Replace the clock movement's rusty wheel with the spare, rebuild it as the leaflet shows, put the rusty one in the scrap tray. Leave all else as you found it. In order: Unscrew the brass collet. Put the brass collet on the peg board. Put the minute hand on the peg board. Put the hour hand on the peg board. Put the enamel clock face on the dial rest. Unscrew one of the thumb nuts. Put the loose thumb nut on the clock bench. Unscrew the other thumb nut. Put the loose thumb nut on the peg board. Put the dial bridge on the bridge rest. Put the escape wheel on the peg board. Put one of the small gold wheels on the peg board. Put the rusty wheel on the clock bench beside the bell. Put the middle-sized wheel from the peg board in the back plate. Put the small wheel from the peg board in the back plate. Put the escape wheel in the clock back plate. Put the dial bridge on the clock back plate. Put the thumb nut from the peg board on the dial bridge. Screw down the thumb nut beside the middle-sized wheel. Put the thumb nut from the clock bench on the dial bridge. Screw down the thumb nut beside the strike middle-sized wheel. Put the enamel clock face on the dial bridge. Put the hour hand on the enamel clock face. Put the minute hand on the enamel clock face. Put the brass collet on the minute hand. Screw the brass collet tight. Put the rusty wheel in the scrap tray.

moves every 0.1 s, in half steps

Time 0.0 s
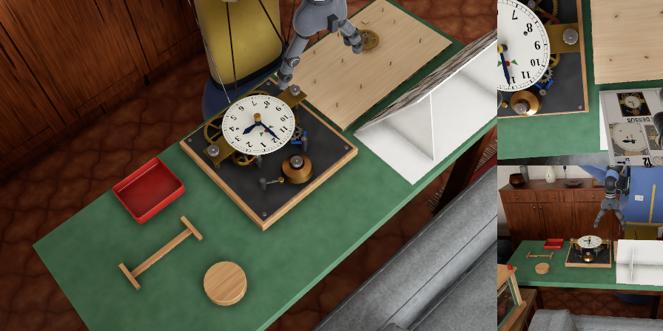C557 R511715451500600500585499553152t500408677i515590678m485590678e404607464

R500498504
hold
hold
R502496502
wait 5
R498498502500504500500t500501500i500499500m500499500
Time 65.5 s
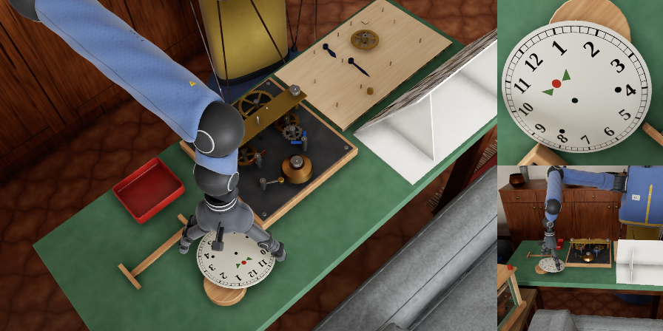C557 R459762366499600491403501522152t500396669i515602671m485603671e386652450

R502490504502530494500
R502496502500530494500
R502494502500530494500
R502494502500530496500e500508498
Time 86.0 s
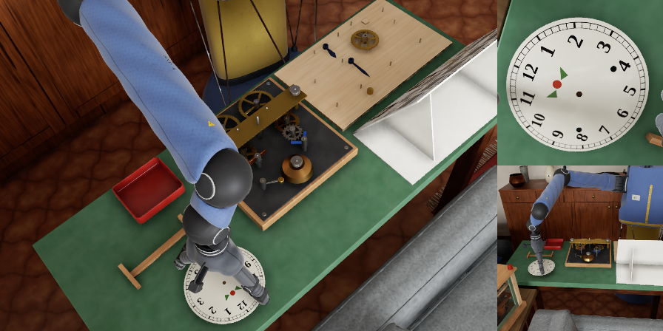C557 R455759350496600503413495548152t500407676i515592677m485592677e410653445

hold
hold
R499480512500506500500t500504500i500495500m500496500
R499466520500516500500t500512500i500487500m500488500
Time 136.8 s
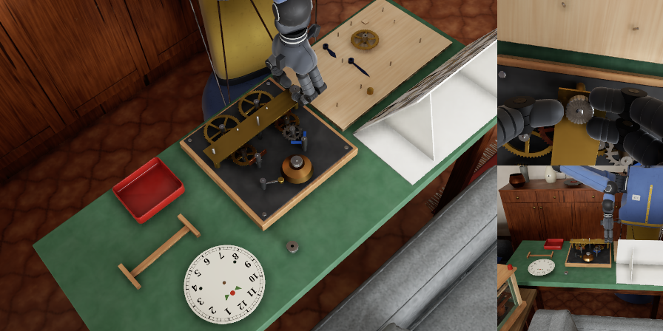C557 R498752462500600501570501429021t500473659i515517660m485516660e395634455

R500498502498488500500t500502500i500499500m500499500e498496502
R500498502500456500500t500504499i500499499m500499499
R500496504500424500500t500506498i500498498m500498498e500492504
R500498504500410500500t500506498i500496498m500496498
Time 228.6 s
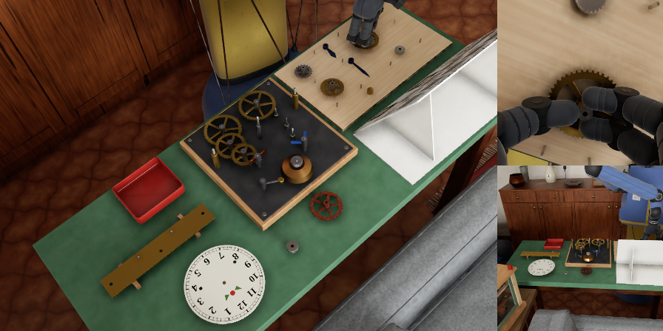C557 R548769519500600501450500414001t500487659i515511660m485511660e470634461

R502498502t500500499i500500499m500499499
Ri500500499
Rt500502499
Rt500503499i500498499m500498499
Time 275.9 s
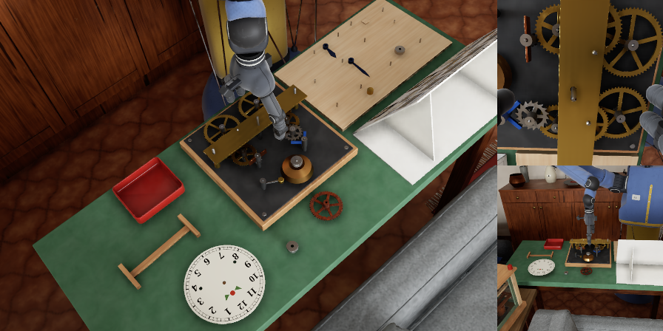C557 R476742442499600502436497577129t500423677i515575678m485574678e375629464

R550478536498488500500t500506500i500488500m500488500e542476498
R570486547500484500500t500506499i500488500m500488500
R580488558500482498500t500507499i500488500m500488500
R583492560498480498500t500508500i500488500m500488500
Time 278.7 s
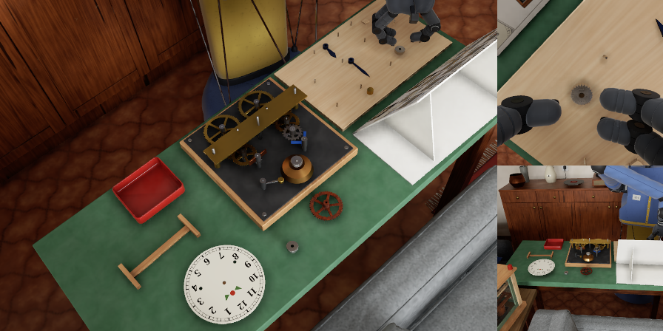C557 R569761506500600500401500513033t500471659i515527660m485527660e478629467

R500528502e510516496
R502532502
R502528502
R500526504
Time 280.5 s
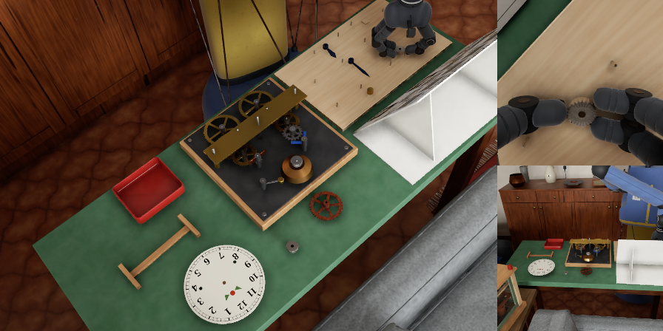C557 R569772506500600500401500513021t500477659i515520660m485520660e481636465

Rt500503500i500495500m500495500
Rt500501500i500495500m500495500
Rt500499500i500501500m500499500
Rt500501498i500500499m500499499
R502500502t500504497i500499498m500498498
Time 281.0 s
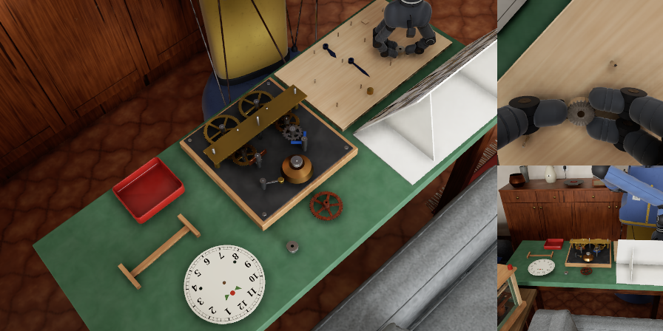C557 R569771506500600500401500513018t500477659i515517660m485517660e481636465

hold
R500500502t500503499i500498500
R500500502
hold
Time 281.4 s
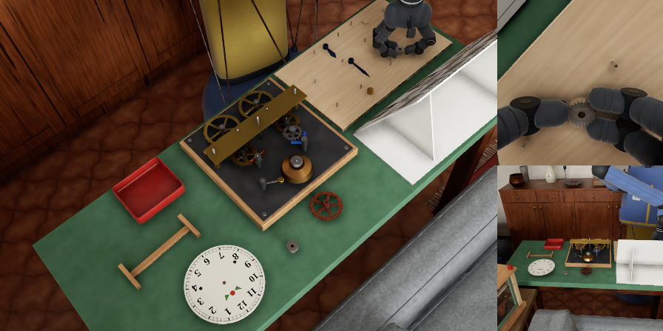C557 R569772506500600500401500513016t500478658i515517659m485517659e481636465

R500502502
hold
R502500502t500503499
Rt500504499i500498499m500497499
hold
Ri500497499
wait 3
R500484502
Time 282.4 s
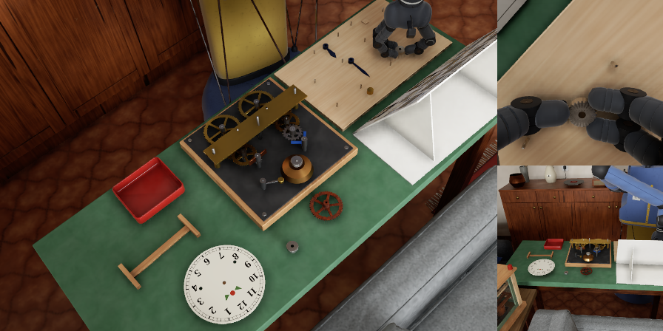C557 R569772506500600500401500513015t500479658i515516659m485517659e481636465

R500468502
R496458500
R488456495500494500500
R467460483500478500500
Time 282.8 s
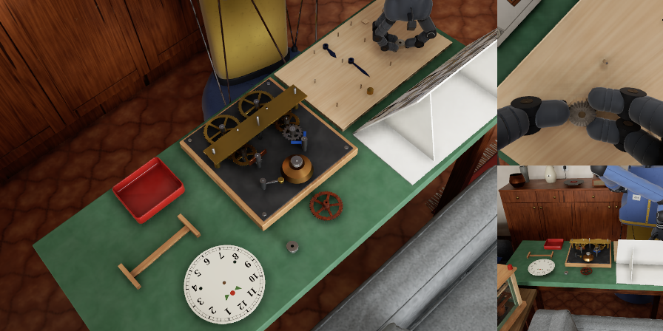C557 R567764505501600500401501511015t500479658i515516660m485517660e477631466

R443468467500460502500
R428470457500448502500e422460491
R420470452500442500500e412460492
R418472450500440500500e406464492
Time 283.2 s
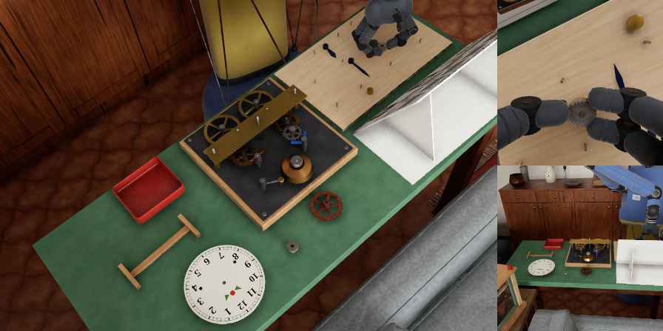C557 R555758497500600500402500480015t500479658i515516660m485517660e460622464

R418472450500440500500e406470494
R418472450500440502500e406470498
R416472450500440502500e408472502
R418470452500440502500e406476504
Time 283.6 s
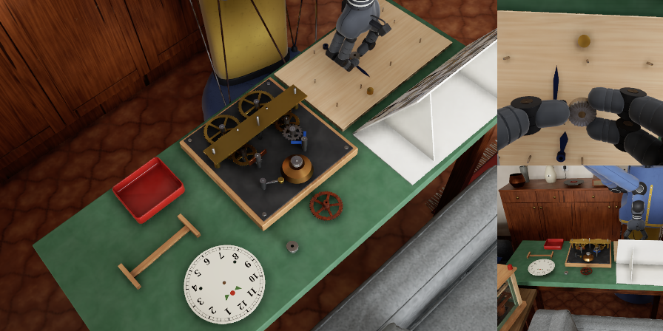C557 R536753486501600500422501438015t500479658i515516660m485517660e439615463

R418470450500440502500e408478508
R418472450500440502500e409480510
R420472452500442502500e411478514
R420472452500442502500
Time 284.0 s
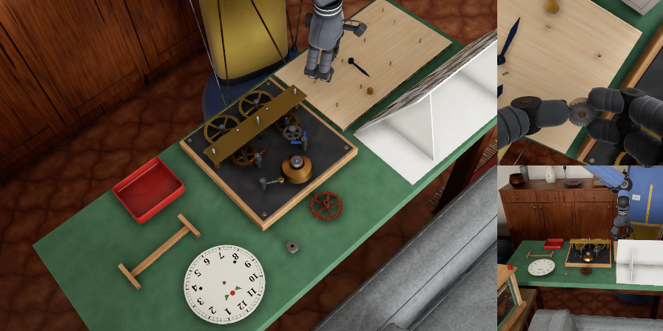C557 R517747474501600500458501409015t500479658i515516660m485517660e417609466

R422472453500444502500
R436478461500454500500
R451488472498466500500
R469504483498480502500
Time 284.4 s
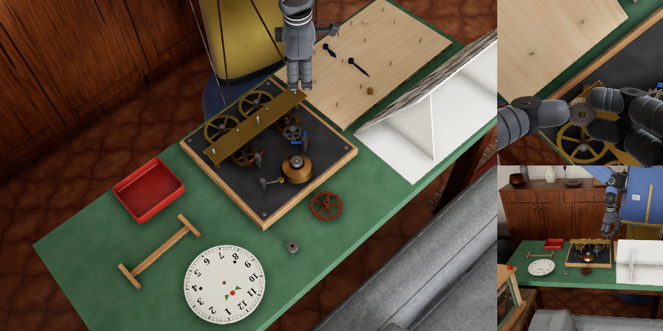C557 R500742464502600500498500400015t500479658i515516660m485517660e400608469

R486516491500492502500e498506496
R496526498500498502500e508510490
R500524502
R500512504
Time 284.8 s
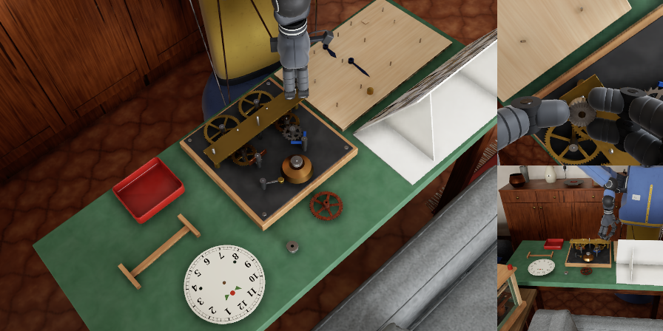C557 R498747462501600501502501400015t500479658i515516660m485517660e401610468

R500502502
R500498502
hold
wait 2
R502498504
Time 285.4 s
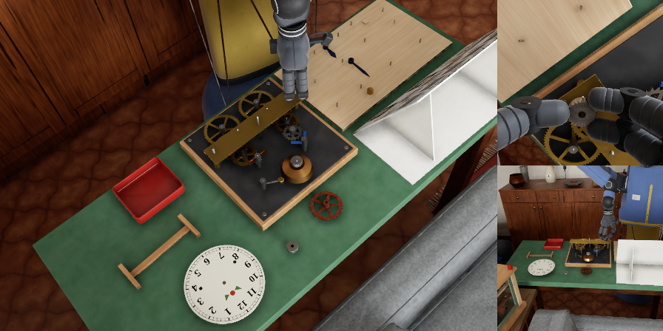C557 R498748462501600500502500400015t500479658i515516660m485517660e401610468

R502500504
R502502504
R500502504
R500502502
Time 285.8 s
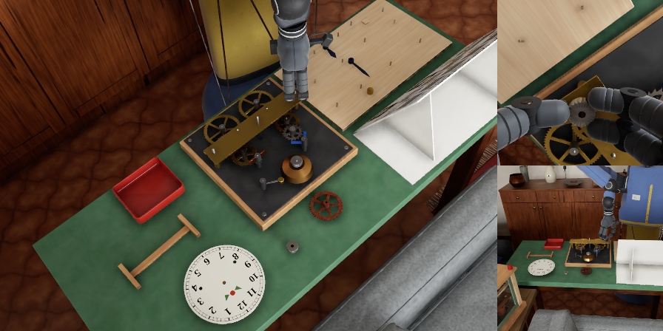C557 R498749462501600500502500400015t500479658i515516660m485517660e401611467

R502502502
R502502502
R500502502
R500504504
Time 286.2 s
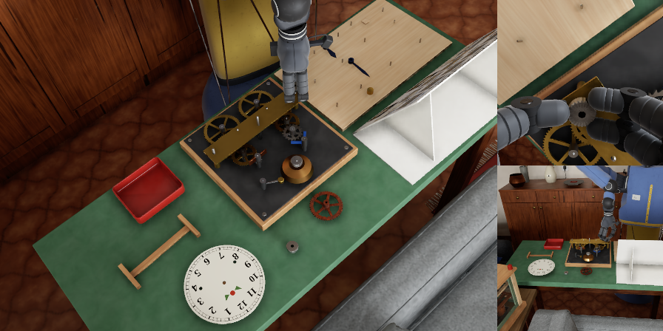C557 R498750462501600500502500400015t500479658i515516660m485517660e401611467

R502504504
R502504502
R500504502
R500504502
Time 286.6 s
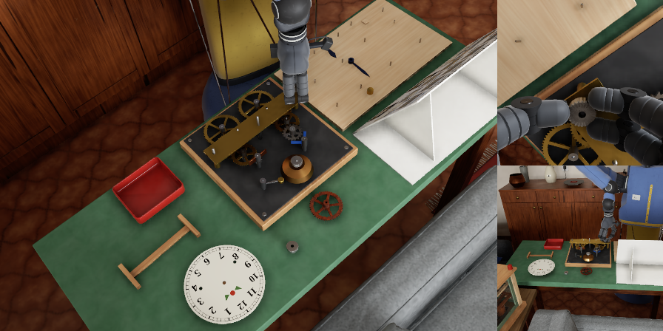C557 R498751462501600500502500400015t500479658i515516660m485517660e402612466

R502502502
R502502504
hold
hold
R500500502500502500500i500496498m500496499
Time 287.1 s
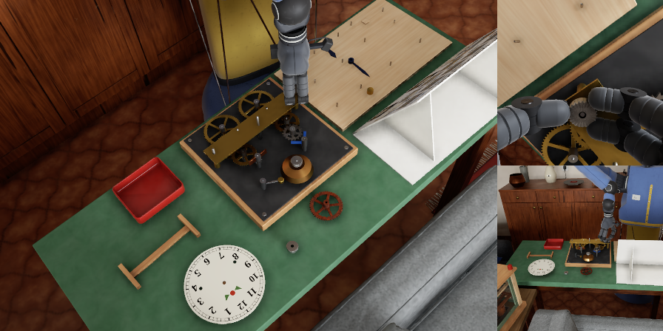C557 R498752462501600500502500400015t500479658i515516660m485517660e402613466

R500500502500510500500t500504499m500495499
R502500504500542500500e485542477
R502500504500574502500i500496498
R500500502500590500500m500495498
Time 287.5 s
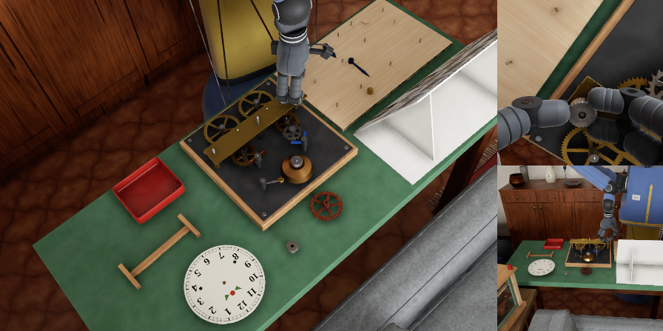C557 R498752462500600500463501407014t500479658i515516659m485517660e400618463

R500500504498596500500
R500500504498596502500
R500500504500596502500e496518490
R500500506500596500500
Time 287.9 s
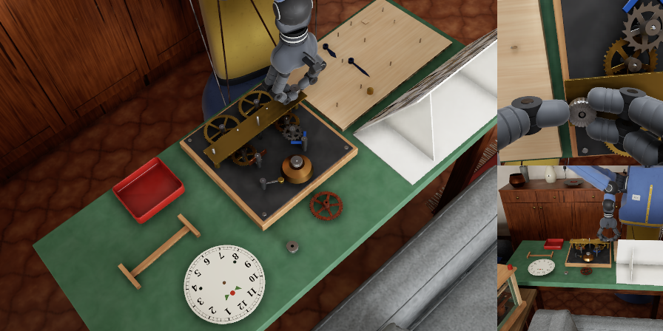C557 R498752462500600500410500456014t500479658i515516659m485517660e399622460

R500500506500596500500e492518492
R500500506500596500500
R500500506498596500500e494518492
R500500506498596500500
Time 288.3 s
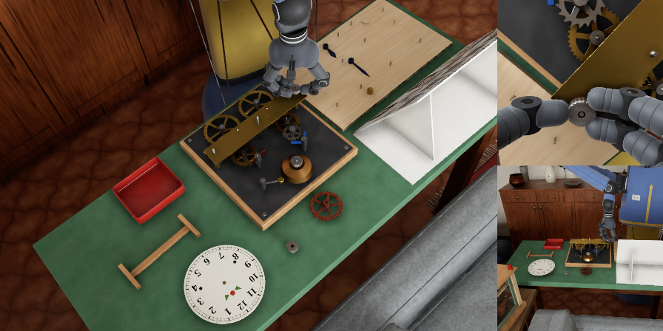C557 R498752462500600500402500518014t500479658i515516659m485516660e397625459

R500500508500596502500e496514492
R500500508500596502500e498514492
R502500508500594500500e496518492
R502500508500590500500e496514494
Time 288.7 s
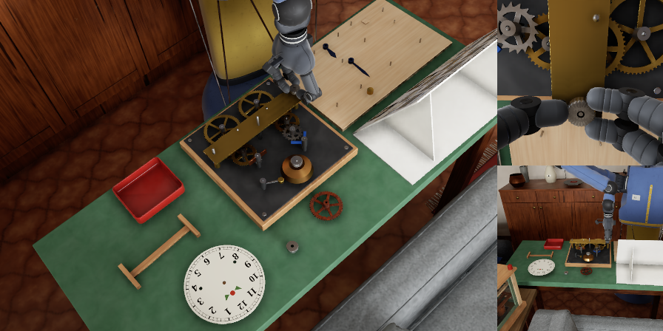C557 R498752462500600500446500584014t500478659i515515659m485516660e397628458

R502500508500590502500e502500498
R502500508498594502500e504502498
R502500508498596502500e498512494
R502500508500596500500e496516494
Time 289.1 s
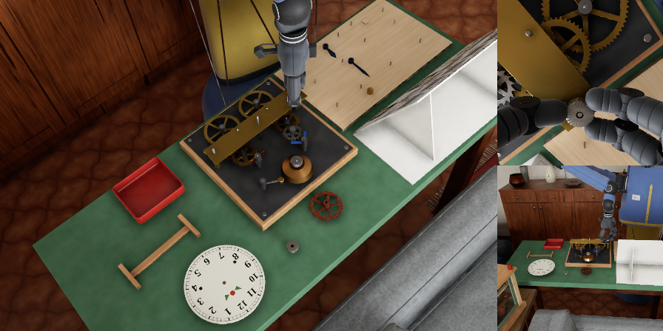C557 R498752462500600500515500599014t500478659i515514658m485515659e397628457

R504498506500594500500i500499500e496516492
R504498506500594500500
R504498506500596500500e494516494
R504498506500596500500
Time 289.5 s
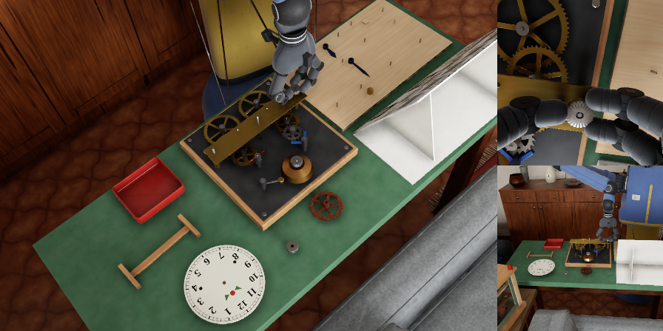C557 R498752462500600500577500564015t500478659i515514659m485515659e396631456

R504498506500596502500
R504498506500596500500e496520492
R504498506500596500500e494514496
R502498506500596500500t500507497
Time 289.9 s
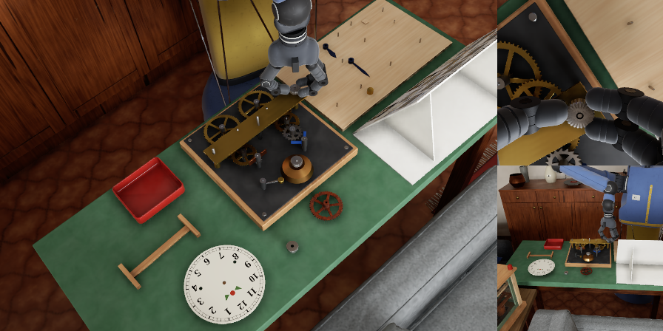C557 R498752462500600500600500496014t500478659i515514659m485516660e395634455

R504498504500596500500e496516494
R504498504500596500500
R504498506500594500500e498512496
R502498504500590502500
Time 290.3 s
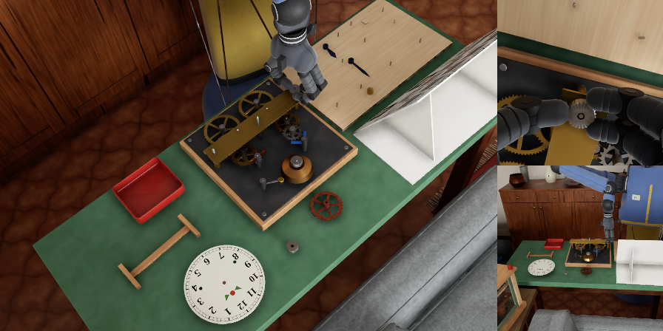C557 R498752462501600501578500437014t500479659i515515659m485517660e394637454

R504498504500560502500
R504498504498524500500
hold
R502498504500500500500
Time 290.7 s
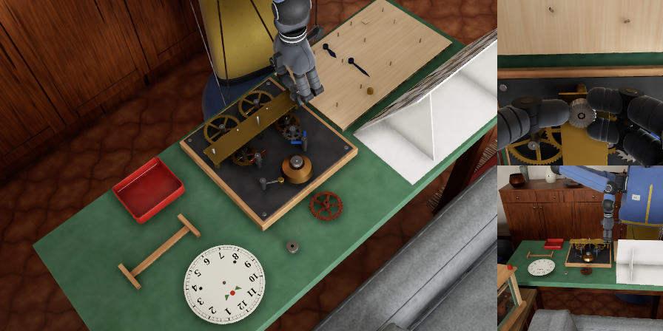C557 R498752462500600500558500418014t500479659i515515659m485517660e394638453

Rt500504498m500496498
R502498504500498500500t500502499i500499500m500498499e500492504
R502500502500496500500t500499500i500501500m500501500e502484506
R502500502500492500500t500498500i500502500m500502500e502484506
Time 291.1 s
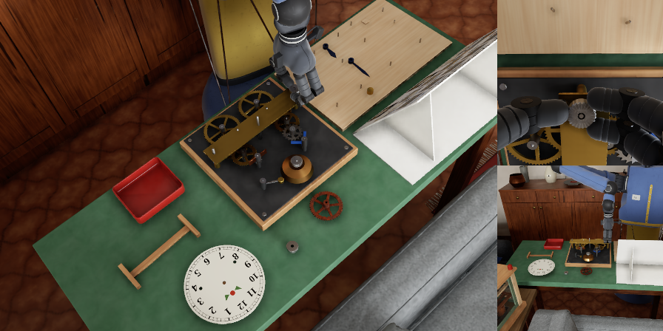C557 R498752462500600500560500420016t500478659i515515659m485518660e395636454

R502498500500488500500t500497500i500503500m500503500e502484508
R502498500500462500500t500496500i500505500m500504500
R500498502500428500500t500495499i500507500m500506500e500492504
R500498502500412500500m500504500e502486506
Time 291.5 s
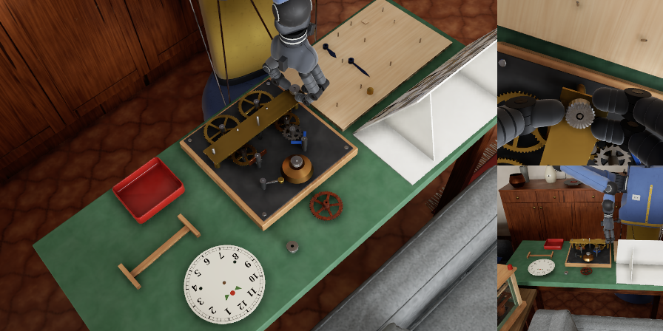C557 R498753462500600501581500441024t500474659i515520659m485521660e396632456

R502496502500410500500t500498500i500504501
R500498502500408500500t500501500m500501500e500492504
R500498502500408500500t500502500
R502496504500408500500t500502500e502490504
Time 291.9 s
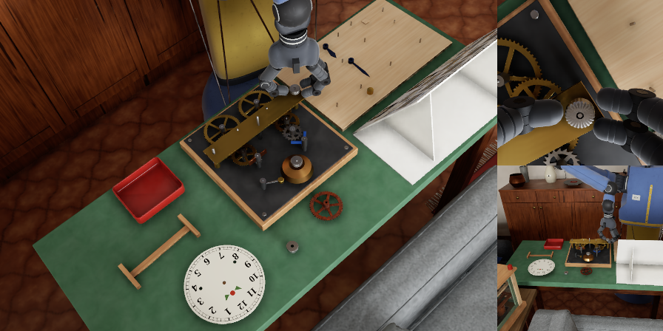C557 R498753462500600501599500517028t500474658i515524660m485524660e397629457

R502496504500410500500e498502498
R502498502500412500500
R500500502500412500500
R502498502500410500500e500492504
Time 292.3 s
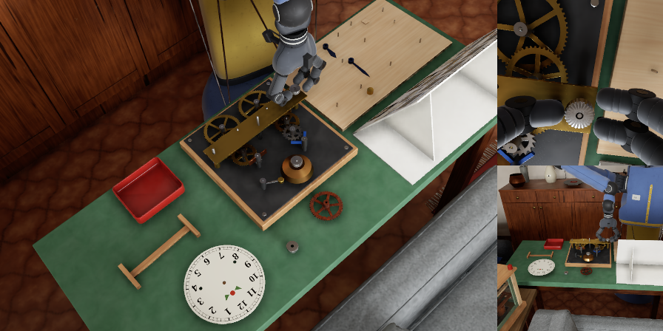C557 R498753462500600501566500576027t500474658i515524660m485524660e397629457

R502496502500410500500
R500496502500408500500e500490506
R500498502500408500500
R502498502500408500500e502490504
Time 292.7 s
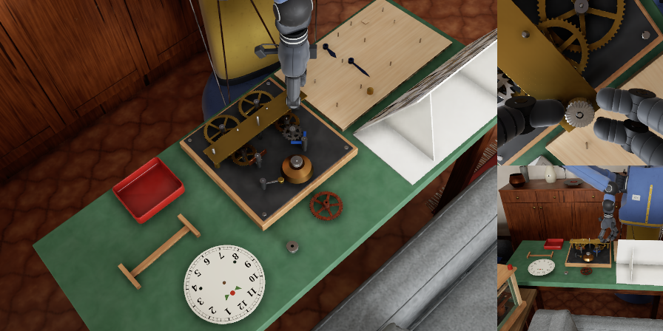C557 R498753462499600500500500600027t500474658i515524660m485524660e398626459

R502498502500406500500
R500496504500406498500e500490506
R500496504500408498500
R500496502500408500500e502488506
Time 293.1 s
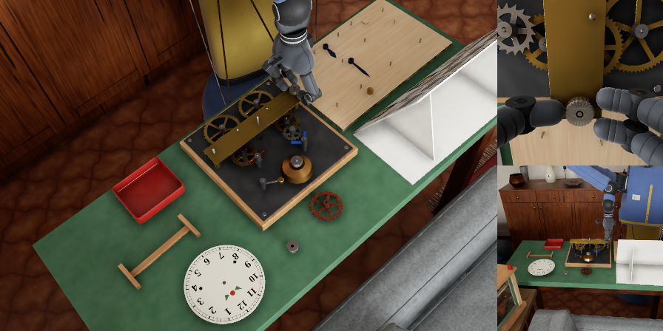C557 R498753462500600500434500575027t500474658i515524660m485524660e399623460

R500498502500408500500
R502498502500408500500e502488506
R502498502500410500500
R502496504500410500500e502488506
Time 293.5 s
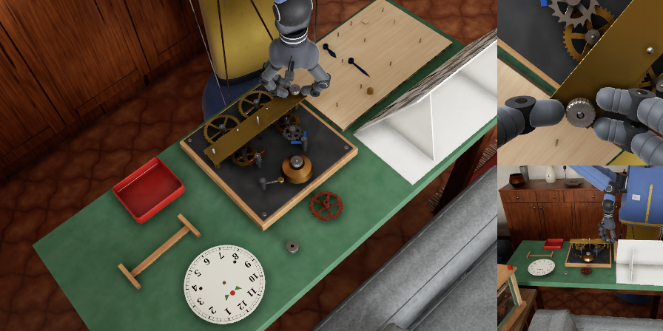C557 R498753462500600500401500515027t500474658i515524660m485524660e400619462

R500496504500408498500
R500498502500408498500e500492506
R500498500500408500500
R502496502500408500500e506488508
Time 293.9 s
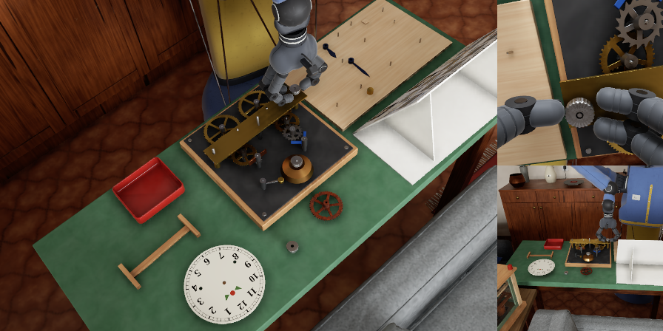C557 R498753462500600500411500454027t500474658i515524660m485524660e401616463

R502498504500410500500
R500498502500410500500e504488506
R500496502500408500500
R502496502500408500500
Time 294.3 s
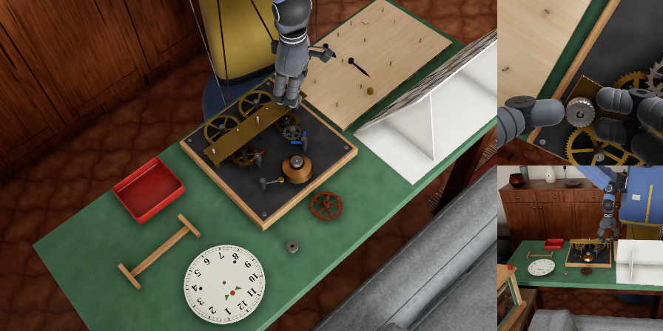C557 R498753462500600500471500404027t500474658i515524660m485524660e403613466

R502498502500410500500e504490506
R502498502500434498500
R502496502500470500500
hold
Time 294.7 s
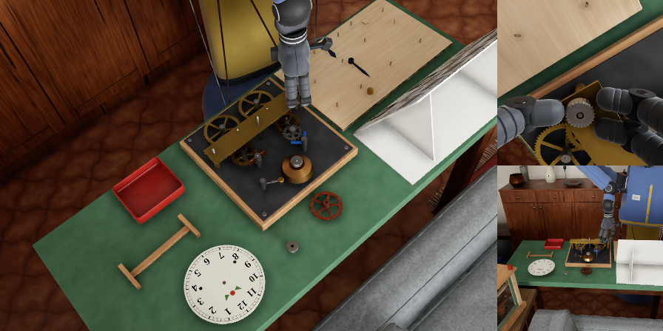C557 R498752462500600500510500400027t500474658i515524660m485524660e404611467

R500498502
hold
hold
R502498504500504500500t500505500i500495500m500495500
Re489520487
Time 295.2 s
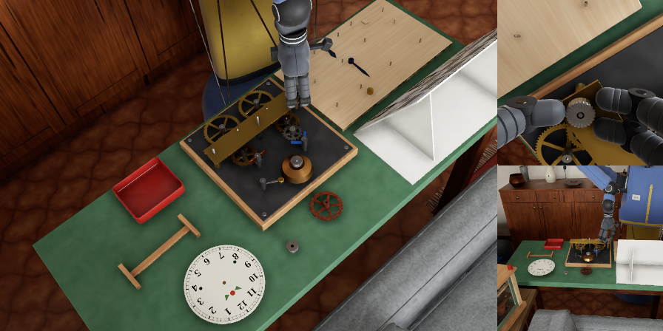C557 R498753462500600500508500400023t500476658i515522660m485522660e404611467

R502496502500504500500i500495500e483528483
R502496500500506500500t500498500i500495500m500495500e485526485
R500498502500506500500i500495500m500495500e490518490
R502498502500506500500i500495500
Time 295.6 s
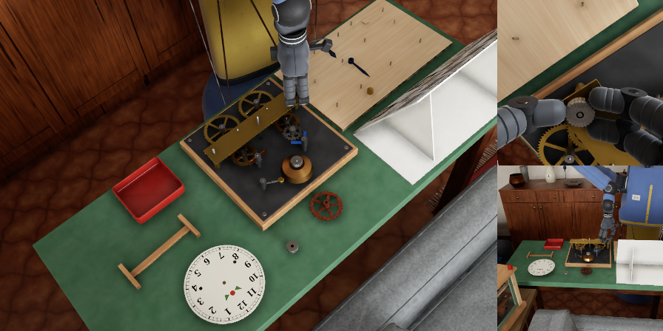C557 R498753462500600500504500400018t500476659i515517660m485517660e401615464

R502498502500506500500i500500499m500495500
R502498504498512500500t500503499i500499499m500500499
R500498504498544500500t500505499i500498499m500499499
R500498504500578500500t500507498i500496499m500497498e492516492
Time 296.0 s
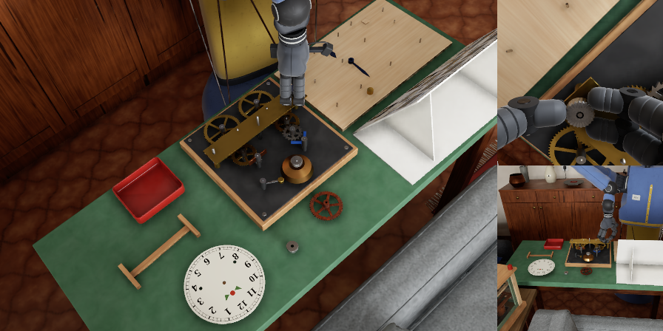C557 R498753462501600500479500402016t500477658i515516660m485516660e401616463

R502498504500592500500
R502498502500594500500t500506498i500495498m500495498
R502498502500596500500m500495498e494518490
R502498502500596502500
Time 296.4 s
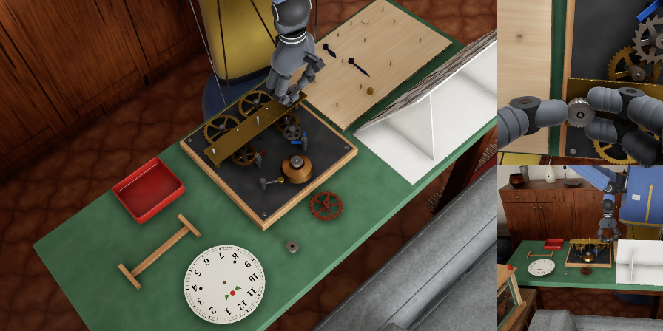C557 R498753462501600500425500434014t500478659i515515660m485515659e399620462

R502498502500596502500
R502498502500596500500e492518492
R502498502498596500500
R500498502498596500500e494516494
